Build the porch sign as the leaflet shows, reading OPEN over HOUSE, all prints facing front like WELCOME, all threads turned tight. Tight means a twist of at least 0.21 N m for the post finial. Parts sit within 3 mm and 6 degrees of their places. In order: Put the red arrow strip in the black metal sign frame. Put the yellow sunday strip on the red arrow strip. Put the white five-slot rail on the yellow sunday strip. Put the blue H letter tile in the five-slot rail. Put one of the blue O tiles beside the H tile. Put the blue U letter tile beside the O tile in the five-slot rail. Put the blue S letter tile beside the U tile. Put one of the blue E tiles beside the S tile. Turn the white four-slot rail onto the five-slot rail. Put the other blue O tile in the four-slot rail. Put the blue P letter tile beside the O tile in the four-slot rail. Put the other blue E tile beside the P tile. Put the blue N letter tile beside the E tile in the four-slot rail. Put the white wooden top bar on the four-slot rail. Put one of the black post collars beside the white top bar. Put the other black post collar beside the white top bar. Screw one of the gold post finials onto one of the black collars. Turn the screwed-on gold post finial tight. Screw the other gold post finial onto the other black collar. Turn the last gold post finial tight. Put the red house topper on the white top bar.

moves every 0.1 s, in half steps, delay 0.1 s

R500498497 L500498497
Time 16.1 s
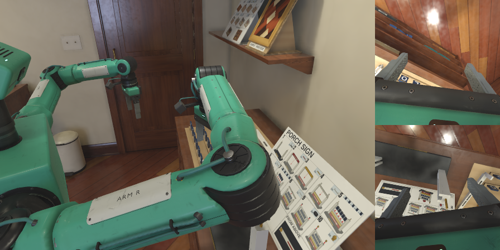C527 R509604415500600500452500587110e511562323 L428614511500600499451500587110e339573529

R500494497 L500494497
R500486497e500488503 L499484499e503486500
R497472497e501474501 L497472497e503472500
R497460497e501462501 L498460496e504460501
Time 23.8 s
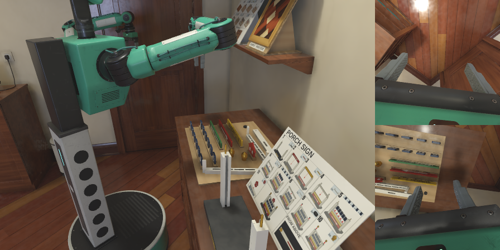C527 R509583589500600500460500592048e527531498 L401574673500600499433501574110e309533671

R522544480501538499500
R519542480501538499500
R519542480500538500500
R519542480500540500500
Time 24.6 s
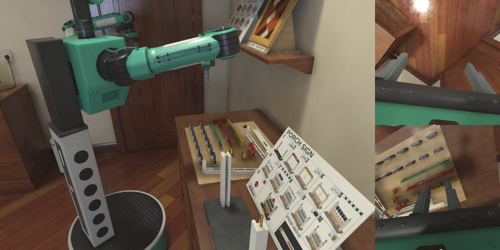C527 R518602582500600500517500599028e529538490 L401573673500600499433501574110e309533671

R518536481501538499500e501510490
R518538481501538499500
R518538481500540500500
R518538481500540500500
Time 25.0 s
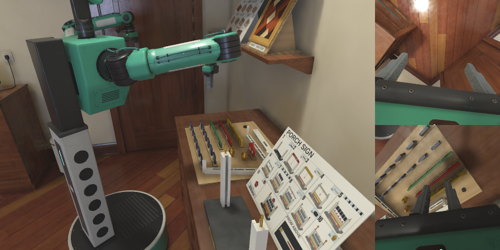C527 R522610578500600500543500590028e529541486 L401573673500600499433501574110e309533671

R519538483500538500500
R518540481500538500500
R518540481500538500500
R521540481501538499500
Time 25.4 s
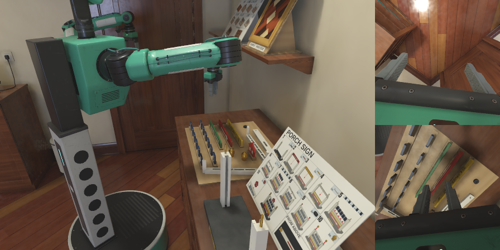C527 R526619575500600500567501574028e529545484 L401573673500600499433501574110e309533671

R522542480501540499500
R521544478500540500500
R521546478500538500500e500516494
R521548478500538500500e500514494
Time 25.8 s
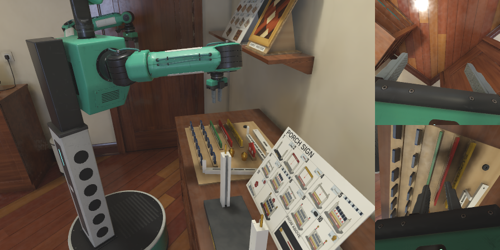C527 R531628571500600500586500551028e530549481 L401573673500600499433501574110e309533671

R523552478500538500500
R526558475500538500500
R528568474501536499500
R528574477501528499500
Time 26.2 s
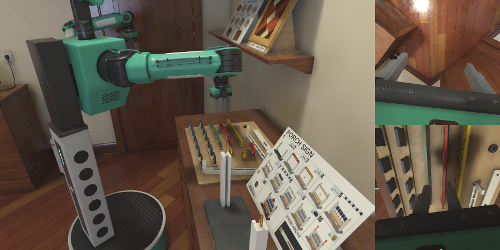C527 R536640566499600500597501526028e530554479 L401573673500600499433501574110e309534671

R523578478500518500500
R514566485
R504546493
R500522497501500499500
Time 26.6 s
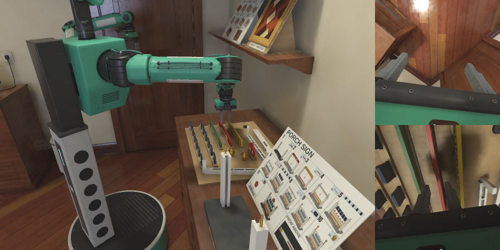C527 R541656562499600500599501511028e530561479 L401573673500600499433501574110e309534671

hold
hold
hold
hold
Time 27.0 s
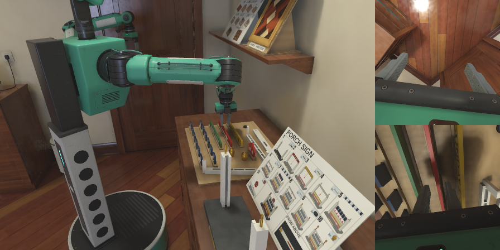C527 R541659562500600500599500511028e530562479 L401573673500600499433501574110e309534671

hold
hold
R497496497
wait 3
R500512500
R500526500
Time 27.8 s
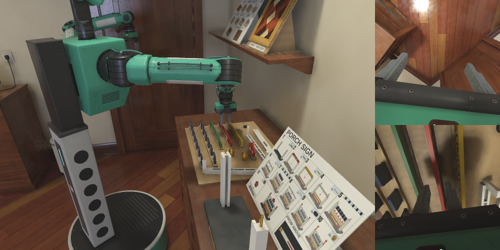C527 R541658562500600500599500511028e529562479 L401573673500600499433501574110e309534671

R499538499
R499542499
R499536499
R499528499
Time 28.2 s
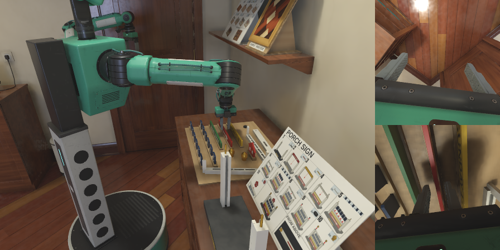C527 R541666562500600500599500511028e529566481 L401573673500600499433501574110e309534671

R499520499
R499516499
hold
hold
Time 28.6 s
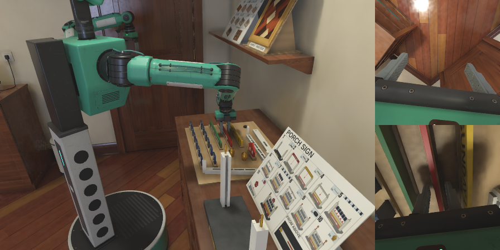C527 R541671562500600500599500511028e529569483 L401573673500600499433501574110e309534671

R499498499500500500472
hold
hold
hold
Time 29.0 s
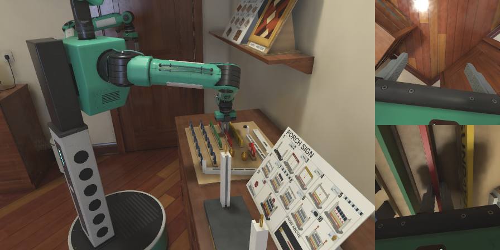C527 R541671562500600500599500511007e529569483 L401573673500600499433501574110e309534671

hold
hold
R499482499
R500466497
R497460486
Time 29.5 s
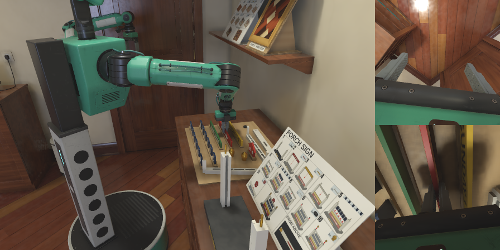C527 R541669562500600500599500511007e529568483 L401574673500600499433501574110e309534671

R494462469
R490456446
R487446427e489466421
R484442413e484466413
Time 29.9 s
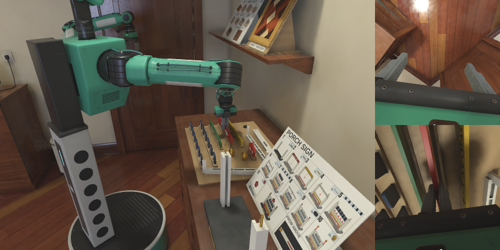C527 R540660554500600500599500511007e529564474 L401574673500600499433501574110e309534671

R485438408
R485436406
R485434406
R486434407
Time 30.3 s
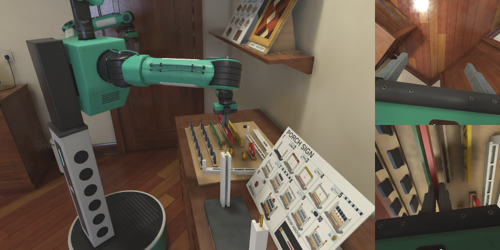C527 R537647535500600500599500511007e524557453 L401573672500600499433501574110e309534671

R488434406
R488436406
R488436406500498500500
R490434405
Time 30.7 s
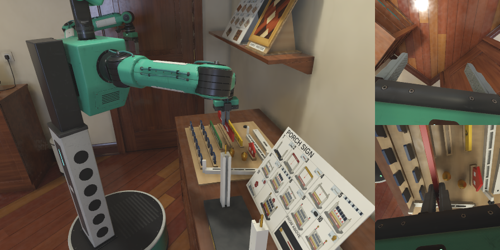C527 R534634516500600501599500511007e512556431 L401573672500600499433501574110e309534671

R490434405
R490438405
R492438404499500501500
R492440401
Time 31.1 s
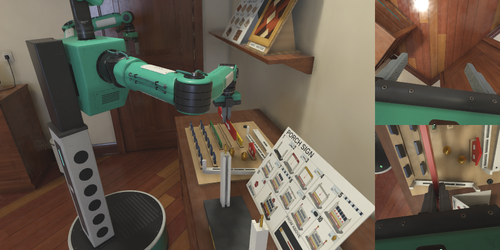C527 R533621496500600501599500512007e496559413 L401573672500600499433501574110e309534671

R490442400e419532446
R489446398e422538457
R487450397e424530461
R487456394e424520467
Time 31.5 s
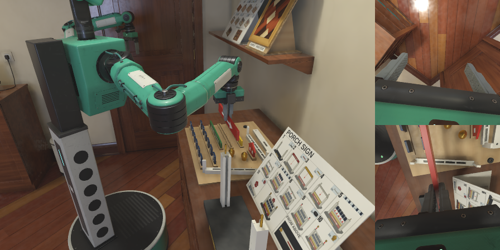C527 R531609475500600501599500512007e478565401 L401573672500600499433500574110e309534671

R486462393e420506465
R486464393500500500500e420474468
R482472389e416452470
R479472389e410442473
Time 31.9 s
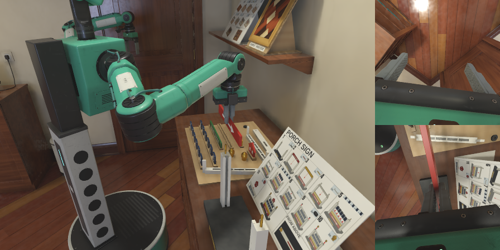C527 R528602452500600501599500512007e461566394 L401574672500600499433500574110e309534671

R477476390e415460480
R476482389e419466487 Le501502501
R475486390500500500500e423466491 Le501504501
R473488389e431478495
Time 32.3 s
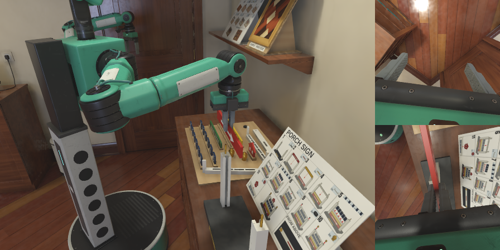C527 R523598429500600501599500512007e443557389 L401573672500600499433500574110e310534672

R473490389
R472494388
R472496390e452498501
R470498397499500499500e459504502 Le501496499
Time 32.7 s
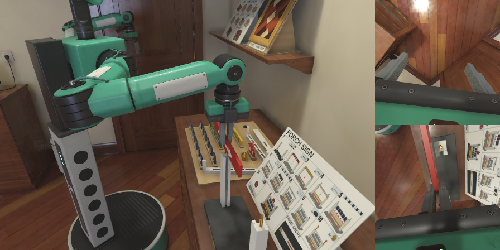C527 R518596405500600501599500512007e429554388 L401573672500600499433500574110e310534672

R474498409e468504502
R478500430e477500501
R485504452
R492502476
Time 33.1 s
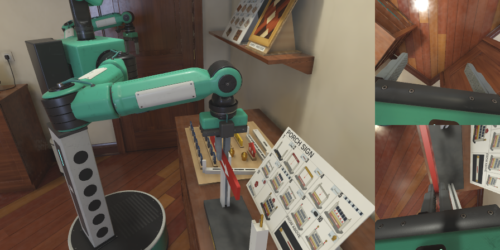C527 R513596388500600501599500512007e422554389 L401573672500600499433500574110e310534671

hold
hold
R497496500
R500498500
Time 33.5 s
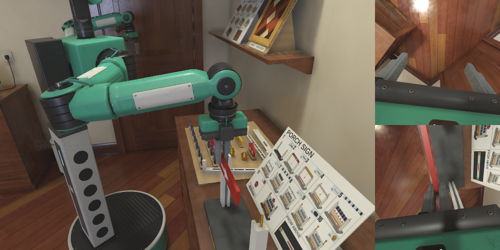C527 R513597386500600501599500512007e421554389 L401573672500600499433500574110e310533672

R514500500
R531504502
R544512503
R548520502497500500500
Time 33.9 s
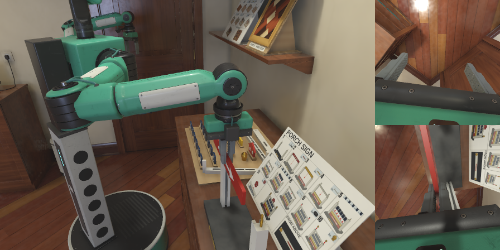C527 R517598386500600501599500512007e424554388 L401573672500600499433500574110e310532672

R541532500
R530540501e528516499
R514540500
R504536501
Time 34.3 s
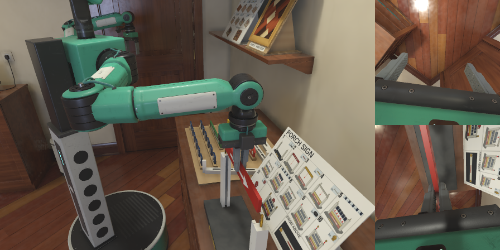C527 R526605387500600500599500512007e433555388 L401573672500600499433500574110e310533672

R497528500
R497522500
R497520500
R497526500
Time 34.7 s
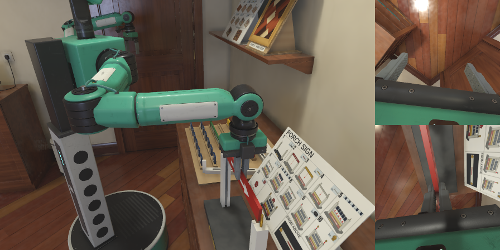C527 R526612387500600500599500512007e433557388 L401573672500600499433500574110e310533672

R497538500e499518501 Le500498500
R497552500e501526501
R499564499
R499572499
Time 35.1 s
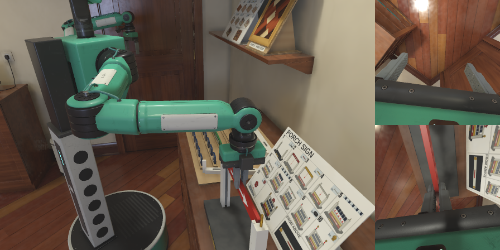C527 R526621387500600500599500512007e433560388 L401573672500600499433500574110e309532672

R497574500e504524501
R497572500
R497572500
R497572500e509522503
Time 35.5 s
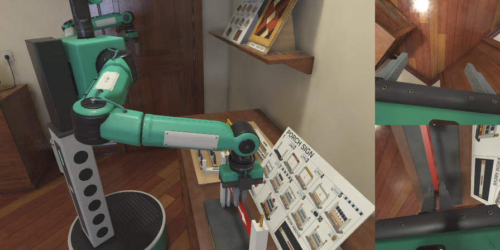C527 R526637387500600500599500512007e435564389 L401573672500600499433500574110e309532672

R497574500e510530504
R497572500
R499570499
R497566500e516522504
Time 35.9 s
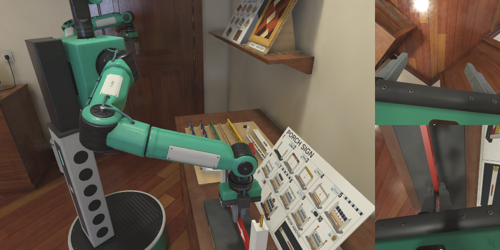C527 R526654387500600500599500512007e437569389 L401573672500600499433500574110e310532672

R497554500e510522504
R497538500e507520504
R499524499
R497516500
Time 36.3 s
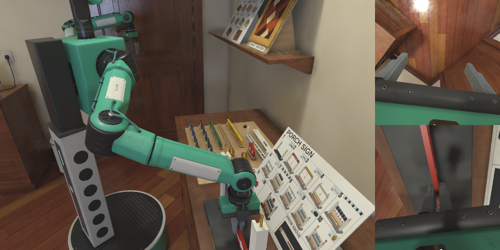C527 R526664387500600500599500512007e440574390 L401573672500600499433500574110e310533672

hold
R500500500
hold
hold
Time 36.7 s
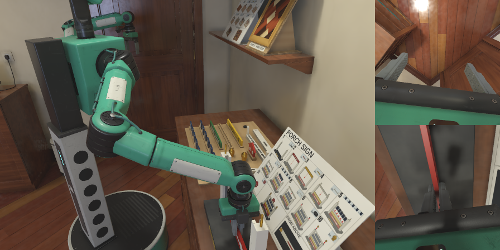C527 R526666387500600500599500512007e441574391 L401573672500600499433500574110e309533671

R497500500500502500515
hold
hold
hold
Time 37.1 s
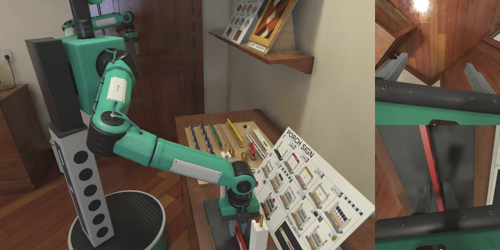C527 R526666387500600500599500511022e441575391 L401573672500600499433500574110e310533672

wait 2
R499478499
R500456500
R502436504e487482496
R506424511
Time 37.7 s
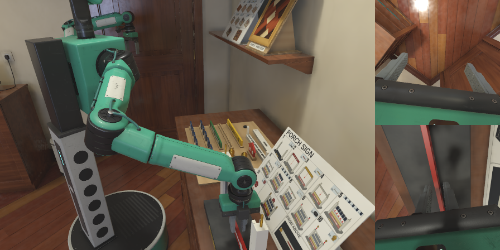C527 R526661387500600500599500511022e440572390 L401573672500600499433500574110e309533671

R522416526
R539416546500500500506e525478499
R551426565e544486503
R556440578e552488506
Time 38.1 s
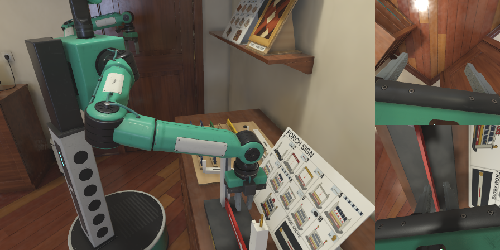C527 R532643394500600500599500511028e441567390 L401573672500600499433500574110e309532672

R557456588e565488510
R555468593e565492512
R548478601e565494515
R541486605e566496518
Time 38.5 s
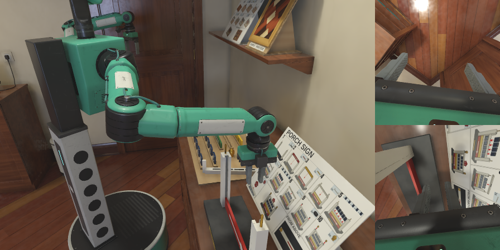C527 R544635413500600499599500511028e454565392 L401573672500600499433500574110e309532671

R534496609e564492520
R527502611e564492522
R518508611e564492525
R511510613e564490528
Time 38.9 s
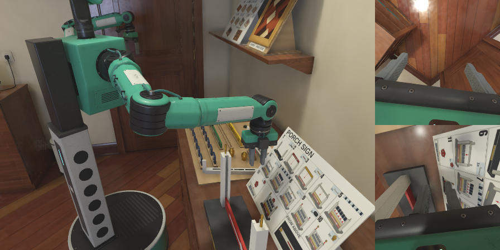C527 R551635436500600499599500511028e468564396 L401573672500600499433500574110e309533671

R503516613e564488531
R497518613e566486535
R493520612e563490538
R490520612
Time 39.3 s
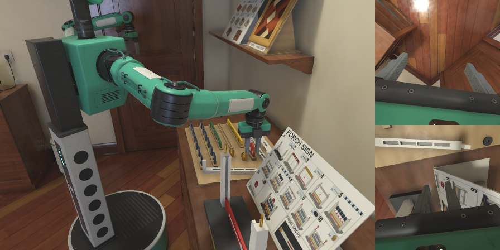C527 R552639460500600499599500511028e481561402 L401573672500600499433500574110e309533671

R487520612
R486522611
R487520612
R489518613
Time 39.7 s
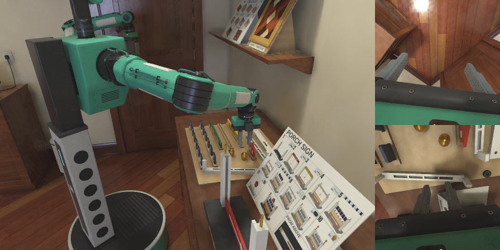C527 R550644484500600499599500511028e496558413 L401573672500600499433500574110e309532671

R489518613
R490518612
R494518610
R497516613
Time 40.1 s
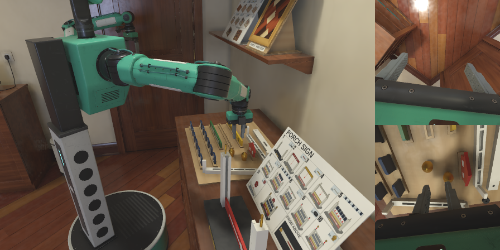C527 R548648509500600499599500511028e511556429 L401573672500600499433500574110e309532671

R500516613e558496605
R503514613e554498609
R509512613e545502612
R513512611e538506614
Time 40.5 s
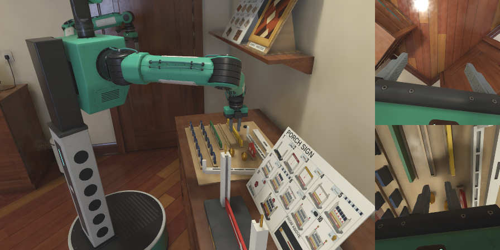C527 R549652533500600499599500511028e523555451 L401574672500600499433500574110e309532671

R517510610
R518510606
R518510589
R516510570
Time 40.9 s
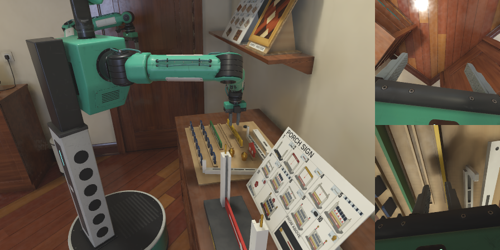C527 R553655556500600499599500511028e529557474 L401573673500600499433500574110e309533671

R510514539
R505516518
hold
hold
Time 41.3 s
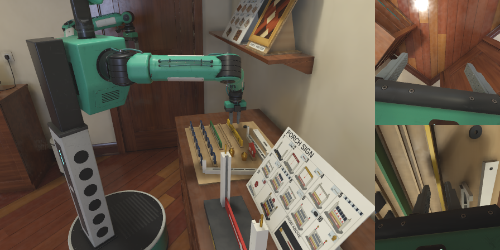C527 R555658564500600500599500511028e530560485 L401573673500600499433501574110e309533671

R500500497
hold
hold
R499510499
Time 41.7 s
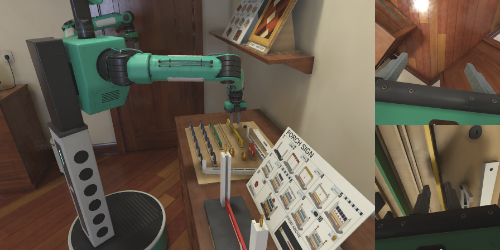C527 R555658564500600500599500511028e530560485 L401573673500600499433501574110e309533671

R500526497
R500538497
R500540497
R497536497
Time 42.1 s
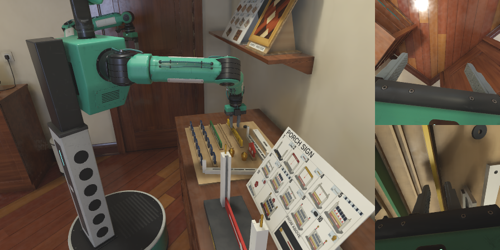C527 R555664564500600500599500511028e530563486 L401573673500600499433501574110e309533671

R499530499
R499522499
R499514499
R499506499
